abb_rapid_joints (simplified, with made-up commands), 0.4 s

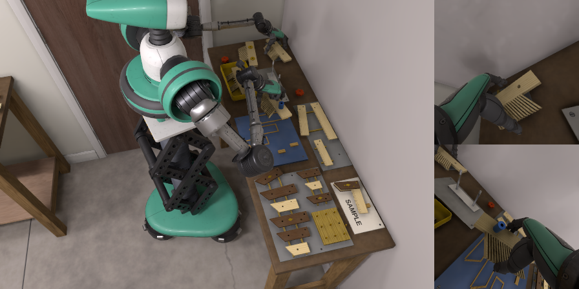R joints 29 45 -50 137 14 -96 63, 379 -124 995, 4 -5 -100, 100 -5 4, 83, tips 14 -2 124, 24 96 125, 6 96 125, -10 43 56, -22 42 51. L joints 50 25 -43 54 35 -51 15, 665 252 891, 1 4 -100, -100 5 -1, 96, tips 15 12 123, 24 -104 125, 7 -106 126, -10 -40 66, -21 -39 59. Torso joints 363. Base. Camera -215 -915 2033, 23 54 -81, 89 -45 -4
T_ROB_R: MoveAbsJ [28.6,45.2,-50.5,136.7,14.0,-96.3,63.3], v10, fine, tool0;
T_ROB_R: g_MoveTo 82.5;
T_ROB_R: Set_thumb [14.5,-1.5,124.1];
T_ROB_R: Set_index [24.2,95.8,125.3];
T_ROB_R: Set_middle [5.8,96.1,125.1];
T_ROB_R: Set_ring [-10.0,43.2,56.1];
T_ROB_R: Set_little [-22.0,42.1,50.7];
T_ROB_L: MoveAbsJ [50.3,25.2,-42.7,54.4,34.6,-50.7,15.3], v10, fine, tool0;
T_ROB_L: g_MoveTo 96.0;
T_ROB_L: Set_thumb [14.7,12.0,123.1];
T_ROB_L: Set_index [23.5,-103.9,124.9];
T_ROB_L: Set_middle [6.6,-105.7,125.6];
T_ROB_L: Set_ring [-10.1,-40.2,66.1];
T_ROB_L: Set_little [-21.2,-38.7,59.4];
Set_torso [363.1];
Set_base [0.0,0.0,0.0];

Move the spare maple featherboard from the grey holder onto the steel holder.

T_ROB_R: MoveAbsJ [28.6,45.1,-50.5,136.8,14.0,-96.4,63.3], v10, fine, tool0;
T_ROB_R: g_MoveTo 67.7;
T_ROB_R: Set_thumb [15.3,29.5,123.1];
T_ROB_R: Set_index [23.4,79.0,126.2];
T_ROB_R: Set_middle [5.9,79.7,124.0];
T_ROB_R: Set_ring [-10.1,43.0,56.0];
T_ROB_R: Set_little [-21.4,41.7,50.9];
T_ROB_L: MoveAbsJ [50.0,24.2,-42.9,52.1,34.3,-48.7,14.7], v40, fine, tool0;
T_ROB_L: Set_thumb [14.8,12.2,123.7];
T_ROB_L: Set_index [23.6,-105.6,124.7];
T_ROB_L: Set_middle [6.5,-105.9,125.6];
T_ROB_L: Set_ring [-10.1,-40.4,65.5];
T_ROB_L: Set_little [-20.9,-38.8,59.4];
Set_base [0.0,0.1,0.0];
